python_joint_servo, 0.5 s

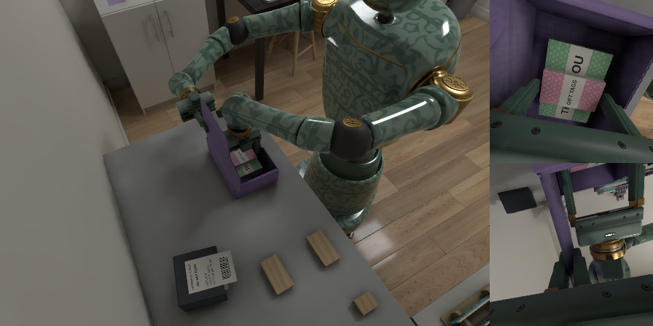R joints 90 33 -89 63 -21 71 59, 624 -59 160, -1 100 0, -100 -1 -1, 8. L joints 110 7 -104 73 -107 95 -54, 554 4 46, -1 0 -100, -100 1 1, 95. Torso joints 240. Base. Camera 780 513 799, -24 -52 -82, -89 46 -3
right.servo_j([1.575, 0.576, -1.548, 1.107, -0.368, 1.238, 1.035])
right.gripper.move(0.008)
left.servo_j([1.918, 0.117, -1.822, 1.282, -1.868, 1.658, -0.947])
left.gripper.move(0.095)
torso.move(0.240)
base.move(0.000, 0.000, 0.000)

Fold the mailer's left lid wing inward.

right.servo_j([1.576, 0.575, -1.549, 1.107, -0.368, 1.237, 1.036])
right.gripper.move(0.000)
left.servo_j([2.000, 0.266, -1.749, 1.425, -1.823, 1.669, -0.941])
left.gripper.move(0.077)
